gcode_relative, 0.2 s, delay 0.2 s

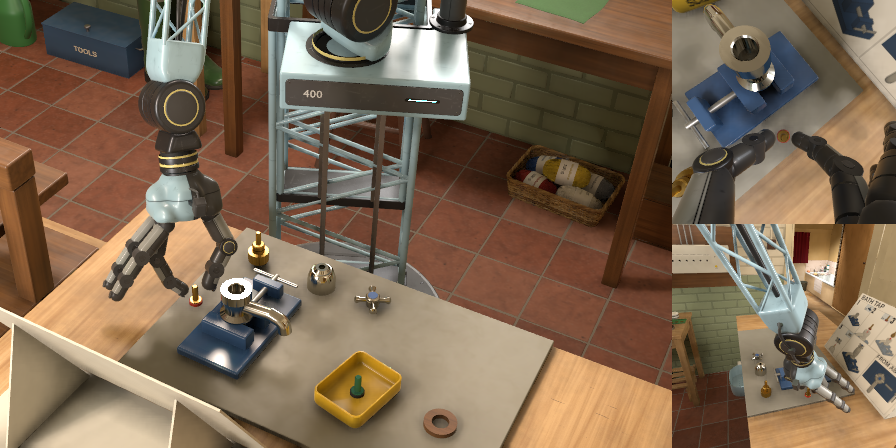R 629 -207 53, 39 14 -91, 41 -91 3, 21, tips 0 -24 175, 30 124 157, 0 20 178, -30 125 157. Base. Camera 1825 45 1144, -78 -2 -63, -6 100 4

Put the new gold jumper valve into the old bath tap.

G91 G1 X0.0 Y0.0 Z0.0 A0.0 B0.0 C0.0 S7.6
M100 (thumb) 0.0 2.2 0.0
M100 (middle) 0.0 -2.9 0.0
